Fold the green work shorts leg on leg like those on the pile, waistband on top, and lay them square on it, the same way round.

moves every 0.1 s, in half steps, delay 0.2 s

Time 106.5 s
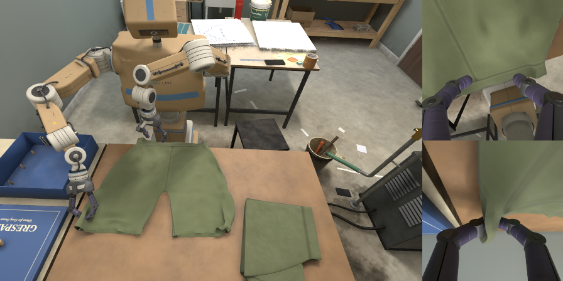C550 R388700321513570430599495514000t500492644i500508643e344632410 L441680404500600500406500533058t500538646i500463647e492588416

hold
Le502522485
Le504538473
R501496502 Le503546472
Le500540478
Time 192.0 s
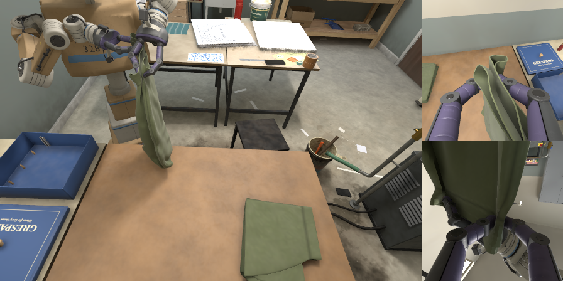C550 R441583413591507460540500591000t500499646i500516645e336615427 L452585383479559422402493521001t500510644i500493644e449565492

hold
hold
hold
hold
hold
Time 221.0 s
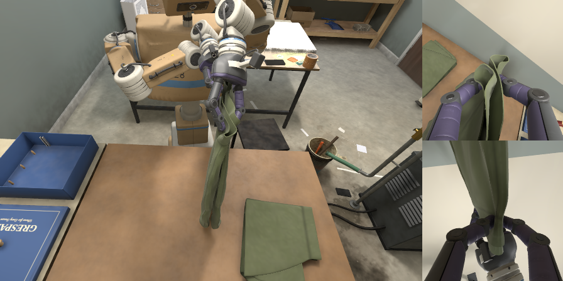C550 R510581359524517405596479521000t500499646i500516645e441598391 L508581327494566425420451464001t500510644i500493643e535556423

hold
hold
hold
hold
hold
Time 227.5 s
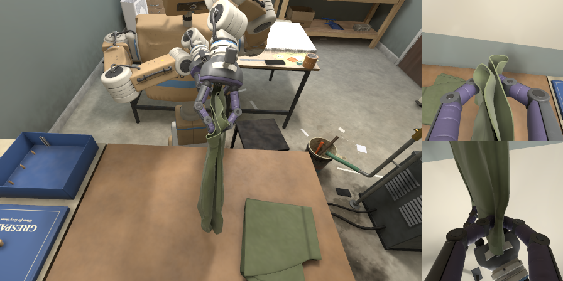C550 R505582356528510404594476525000t500499646i500516645e432597387 L503580323492560420401483497001t500510644i500493643e535556424

hold
hold
hold
hold
hold
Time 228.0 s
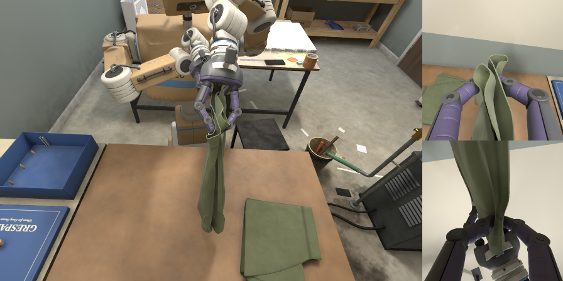C550 R505582356528510404594476525000t500499646i500516645e432597387 L503580323492560420401483497001t500510644i500493643e535556424

hold
hold
R499498503
Re497500499 L500500504e502494499
Re494492499 Le510486496
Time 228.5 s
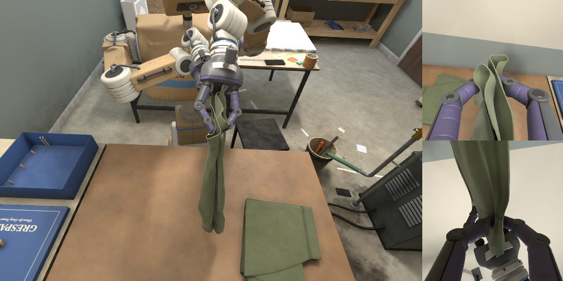C550 R505582356528510404594476525000t500499646i500516645e432597387 L503580323492560420401483497001t500510644i500493643e535556424

R499498503e492484498 Le516480492
Re489478498 Le519478488
Re489474498 Le520476487
Re489472498 Le518476487
Re492472498 Le516476488
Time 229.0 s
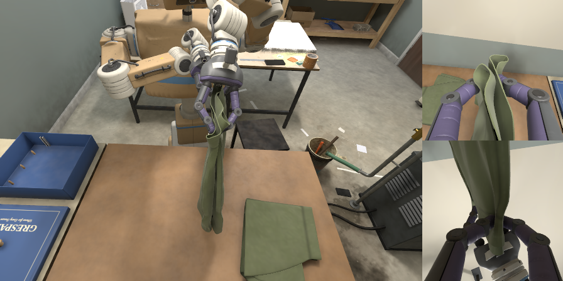C550 R505582356528510404594476525000t500499646i500516645e431593387 L503580323492560420401483497001t500510644i500493643e539551423

Re492474498 Le513478487
R500496504e493476500 Le511480488
Re494480499 L500496504e507484489
R498496504e494488499 Le504490491
Re496496500
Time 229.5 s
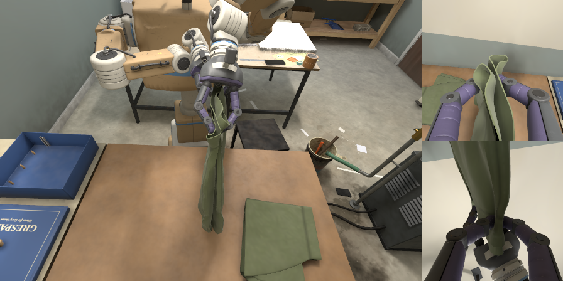C550 R505582356528510404594476525000t500499646i500516645e429584387 L503580324492560420401483497001t500510644i500493643e544544421

hold
hold
hold
hold
hold
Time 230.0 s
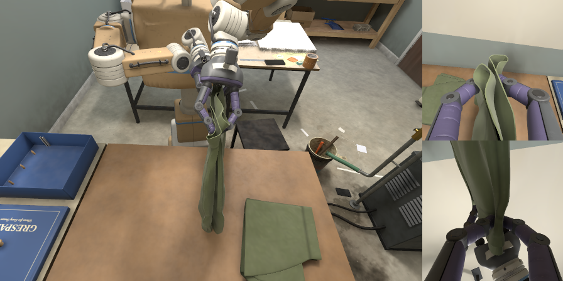C550 R504582356528510404594476525000t500499646i500516645e428582387 L503581323492560420401483497001t500510644i500493643e545542420

Re496520498
Re494536499
R499498503e496546500
Re498546501
Re499544503
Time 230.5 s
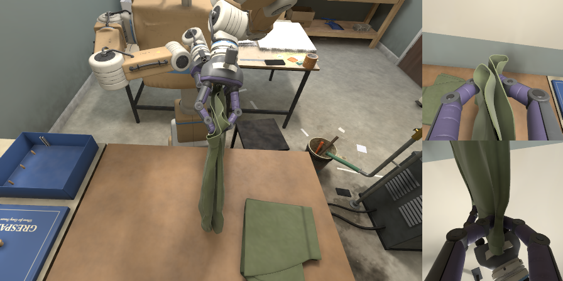C550 R505582356527510404594476524000t500499646i500516645e428587387 L503580324492560420401483497001t500510644i500493643e545542420

Re506540506
Re508540509
Re514538510
Re517536513
R502496503500500500500e522528512 L502496503
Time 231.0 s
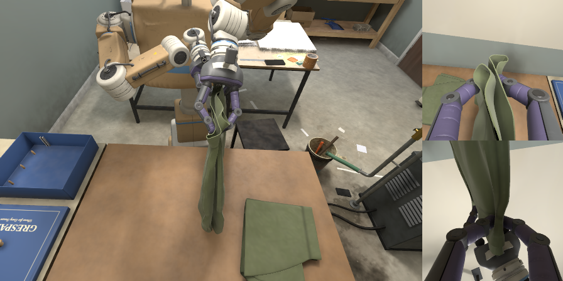C550 R505582356528510404594476525000t500499646i500516645e429596388 L503580324492560420401483497001t500510644i500493643e545542420

R534494497506494494500e529508512 L533492500501496497500
R570492491511488488500 L569486494500492496500
R567488493515488483500 L568482495
R533486500516494480500 L533482500
R464488511516500480500 L463484509501504502500
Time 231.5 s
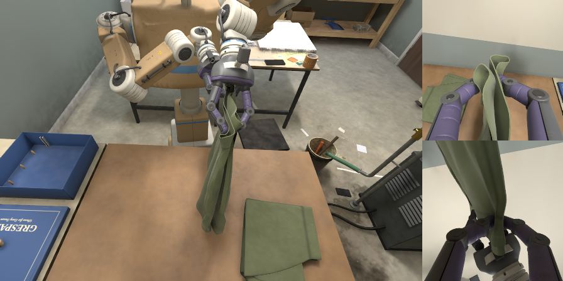C550 R514581354533514407591469527000t500499646i500516645e437600391 L512579322496560420401485494001t500510644i500493643e548541420

R403488519515504483500 L404486516502510506500
R391492515513504483500 L396492516501510509500
R422494507512504481500 L431494511501506509500
R478496495513500483500 L486494497500498504500
R529496482512494485500 L534494483498492497500
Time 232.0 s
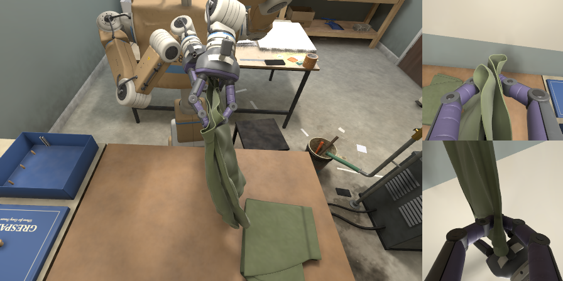C550 R499579357536522409584450522000t500499646i500516645e436612395 L498577324489561421402480499001t500510644i500493643e542541421

R595498459509486485500 L602494459498484489500
R647500437506478484500 L657494438498480485500
R651502435506476487500 L661496440499482484500
R626502449506476487500 L638498453499488484500
R604502462506478487500 L610498464499490484500
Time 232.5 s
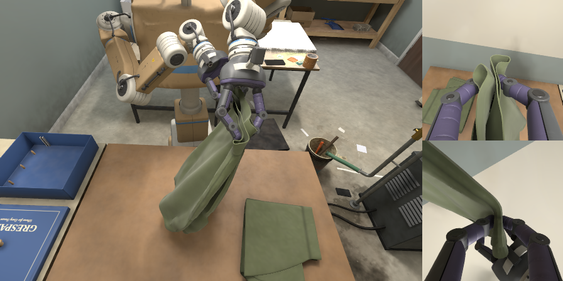C550 R519580346548525416574437524000t500499646i500516645e438608394 L520576313502561420402487488001t500510644i500493643e541544419

R572522471508484486500 L574518472501496483500
R533560477511494484500 L528554480500504481500
R506618480509502485500e476548499 L504620483500508481500
R502678477510502489500e470566505 L500682481501510483500
R503710482507498496500e477576517 L498714485501512487500
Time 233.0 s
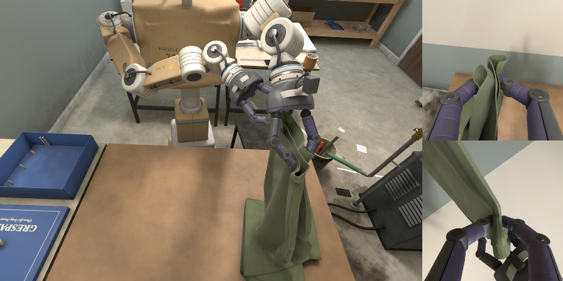C550 R540590337560525424563427526000t500499646i500516645e444600395 L541584304512561421401502486001t500510644i500493643e538554413

R497716492503494498500e487578527 L494724494504512491500
R476682503498498504500 L473692510503512493500
R449624516495504510500 L444638519501514497500
R448562519495506510500 L444570519500510500500
R470526512 L466530514
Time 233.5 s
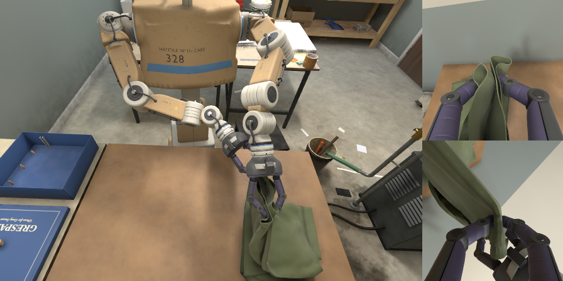C550 R536642334559527424564427524000t500499646i500516645e436621400 L536639301509561422401511497001t500510644i500493643e549578406

R495502503498502501500
hold
R501496502
hold
hold
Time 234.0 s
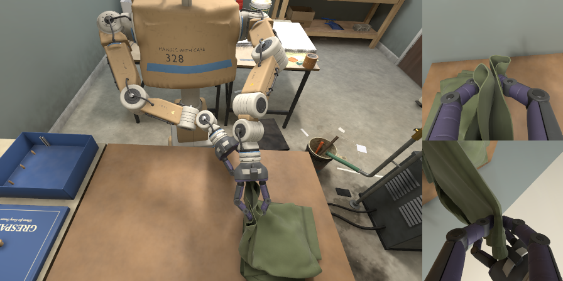C550 R533646335557528423566429523000t500499646i500516645e435623400 L532644302508562422401511499001t500510644i500493643e547581406

hold
R497494502 L499494506
hold
hold
R495496503 L496494505
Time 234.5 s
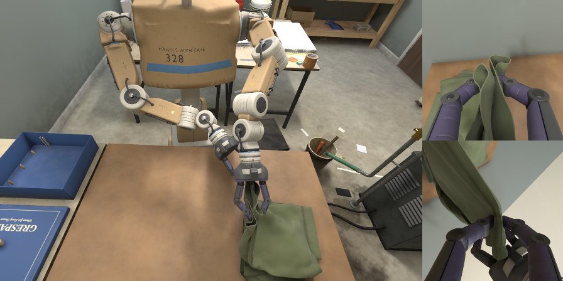C550 R533646335557528423566429523000t500499646i500516645e434623400 L532643302508562422401511499001t500510644i500493643e547580406

R489490502498504504500 L487488506498502501500
R483482503495508510500 L475484506498502504500
R479480504494510513500 L471482507499502506500
R478480502494510513500 L471482507502502506500
R478482502493510511500 L471482507500502504500
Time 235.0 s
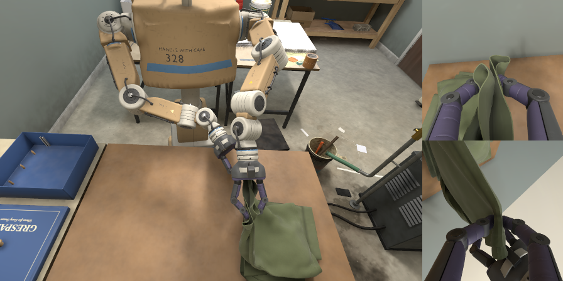C550 R530644335552529420571433522000t500499646i500516645e434621399 L528641302505561421400509500001t500510644i500493643e546579406

R477482505495510510500 L471484507499502503500
R477484505495510510500 L472486508499502503500
R479486504495510510500 L472486508501504502500
R478488507495512510500 L470486509500504500500
R478488507495512510500 L470488509500504500500
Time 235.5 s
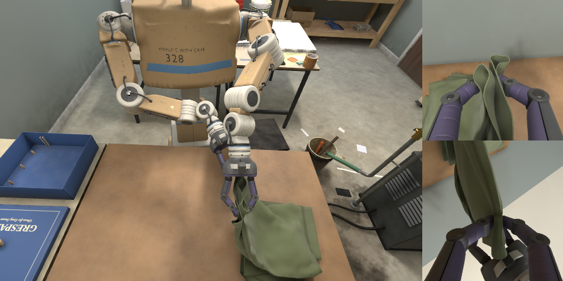C550 R524640335543529415578441519000t500499646i500516645e433619397 L521638303502562421400506502001t500510644i500493643e544578406

R478488507496510509500 L470490509500504500500
R478488507496510509500 L472490508500504500500
R475490506496512509500 L470490509500504500500
R478492507496510509500 L473492510500504500500
R484492505499508506500 L484492508
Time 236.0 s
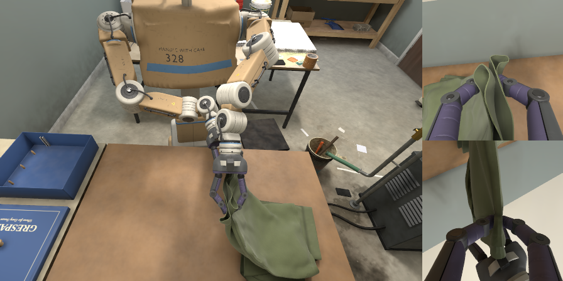C550 R518638336531529410586450513000t500499646i500516645e433615395 L513636304499562422400506506001t500510644i500493643e538577407

R493496504499504503500
hold
hold
hold
hold
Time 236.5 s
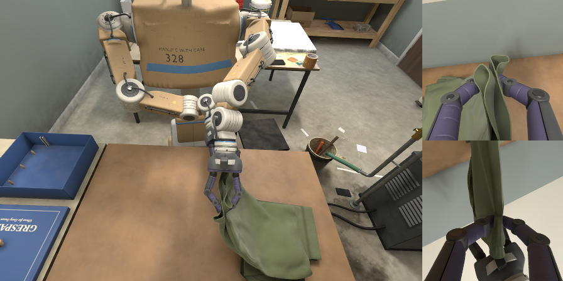C550 R516638336527529408587452510000t500499646i500516645e434614395 L511636304498562422400506507001t500510644i500493643e537577407

R499498503 L502498506
R501498502
hold
hold
hold
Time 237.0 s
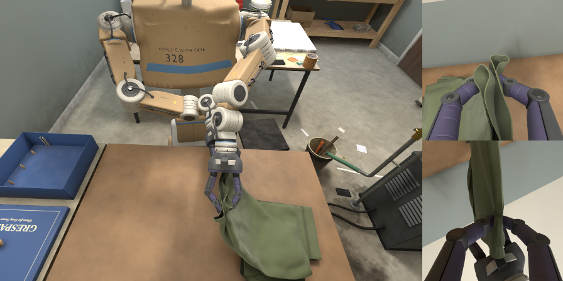C550 R516638336527530408587452510000t500499646i500516645e434614395 L511636304498562422400506507001t500510644i500493643e537577407

hold
hold
R498494504e499506498 L502494506e503514498
Re498512497 Le504516500
Re497520495 L502496506e500516500
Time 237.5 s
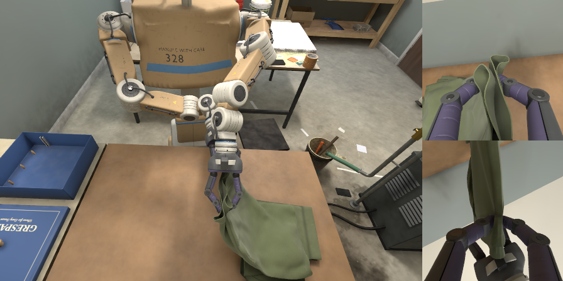C550 R516638336527530408587452510000t500499646i500516645e434614395 L511636304498562422400506507001t500510644i500493643e537577407

Re500524496 Le495518503
Re500526496 Le495520503
R499494503e500528496 Le495520503
Re501532494 Le494522502
Re501536494 Le492524503
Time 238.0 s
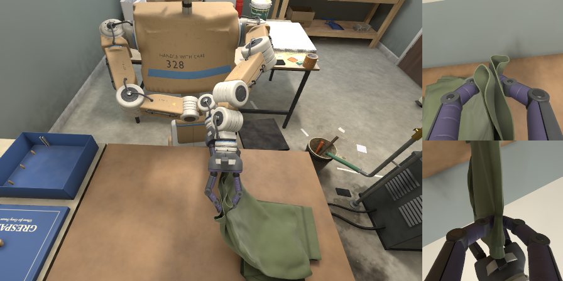C550 R516638336527530408587452510000t500499646i500516645e433620393 L511636304498562421400506507001t500510644i500493643e539581407

Re502536496 Le492526505
Re504534495 Le490526504
Re505534497 Le490528504
R499498503e505534497 Le489528505
Re506532498 Le489528505
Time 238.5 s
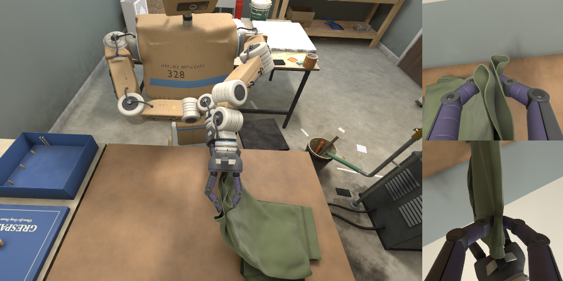C550 R516638336527530408587452510000t500499646i500516645e434628392 L511635304498562421400506507001t500510644i500493643e538586408

Re505528497 L500496504e489524502
Re503524498 L500498504e489522502
Re502520499 Le489520502
Re503516501 L499500506e493516500
Le494512502
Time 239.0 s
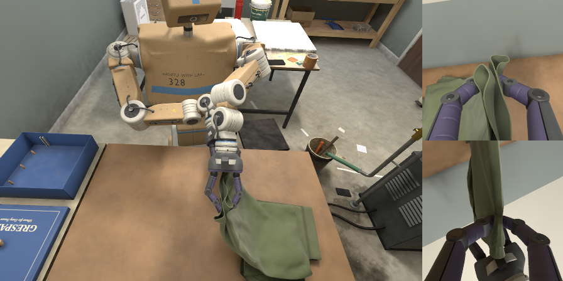C550 R516638336527530408587452510000t500499646i500516645e435635391 L511636304498562422400506507001t500510644i500493643e536591409

hold
L502496506
R499500503
hold
hold
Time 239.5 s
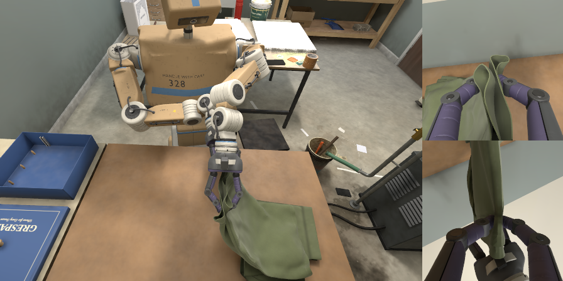C550 R516638336527530408587452510000t500499646i500516645e435635391 L511636304498562422400506507001t500510644i500493643e536591409

hold
R483516506499498498500 L485518510499504498500
R466536510501498497500 L470536512498510497500
R460544511500498496500 L462544515498512494500
R463544512500496496500 L465544515498510494500
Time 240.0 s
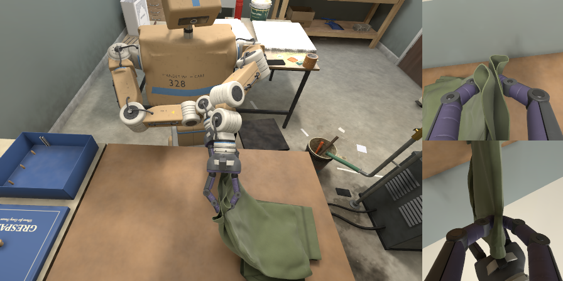C550 R513642337528529409587451511000t500499646i500516645e431637390 L508640305496562421401507510001t500510644i500493643e537592409

R463542512501494497500 L465544515500510496500
R465542513501494497500 L466542514500510496500
R467542511501494497500 L469542515500510496500
R468542513499494498500 L472542515498512497500
R468542513499494498500 L474542514498512497500
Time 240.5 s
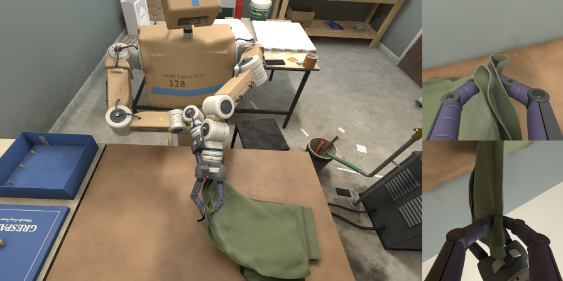C550 R504654339533528410584449515000t500499646i500516645e418638388 L499652307492561422403512519001t500510644i500493643e535597408

R470540512499492498500 L475540513498510497500
R471540514499490498500 L475538516500510496500
R474538514499490498500 L476538515500512496500
R474540514501490497500 L478538514498512497500e501538494
R474540514501488497500e472490497 L481536515498510497500
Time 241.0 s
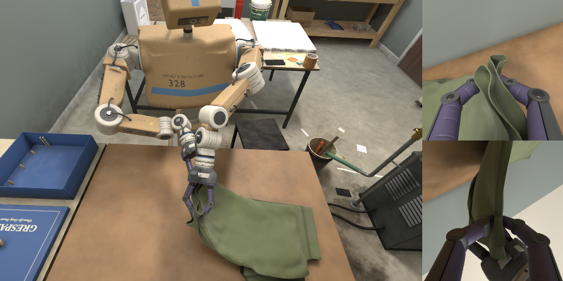C550 R497664341540527412582448521000t500499646i500516645e411635386 L492662310487561422405516528001t500510644i500493643e534602407

R474538514499486498500e475490497 L482536516498510497500
R474534514497486499500e476508503 L479534516498512497500
R475538516499486498500e467530511 L482536516498512497500
R478534514499486498500e462534515 L485534514498510497500
R486520511e473524510 L492518510
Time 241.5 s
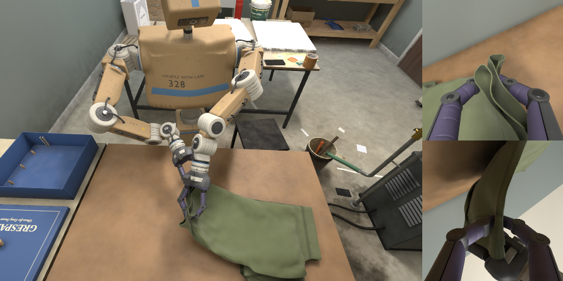C550 R490675345551525418578446532000t500499646i500516645e403634386 L486673313481560423409520538001t500510644i500493643e534610406

hold
L502496503498502501500
hold
R502496503497498499500 L503498505500500500500
hold
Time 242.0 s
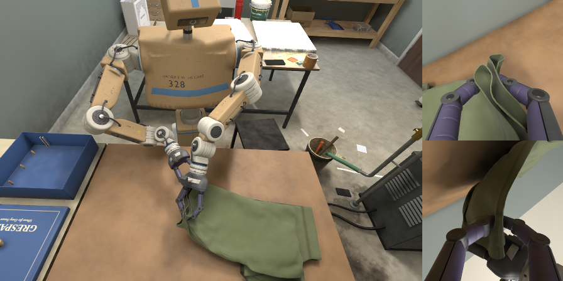C550 R488678346554525420576446535000t500499646i500516645e400637387 L484676314479560422411521540001t500510644i500493643e534611406

R499498503500500500500
hold
L502496503
hold
hold
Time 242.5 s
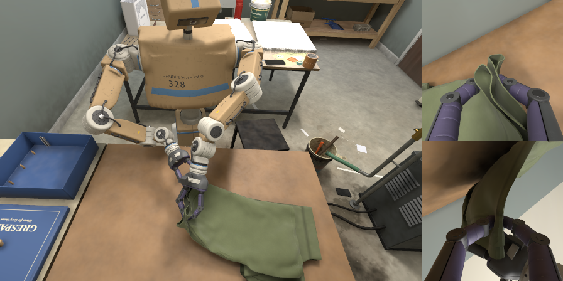C550 R488678345555524420576446535000t500499646i500516645e400637388 L484676314479560423411521540001t500510644i500493643e534611406

R503496505 L504496502
hold
hold
hold
R500498504
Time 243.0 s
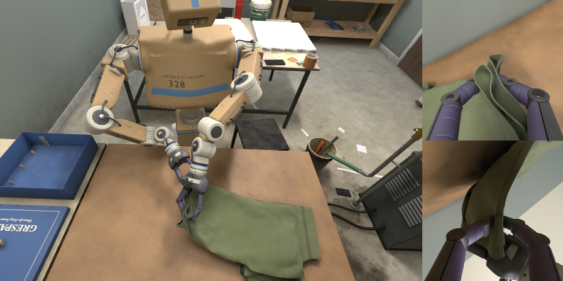C550 R488678345555524420576446535000t500499646i500516645e400637387 L484676314479560423411521540001t500510644i500493643e534611406

hold
R503498505497498507500 L507496503499498503500
R509496504492494517500e494500502 L511496502502498506500
R513494501487490525500e494498502 L517496504504496510500
R513494501486488526500 L517498504503496512500
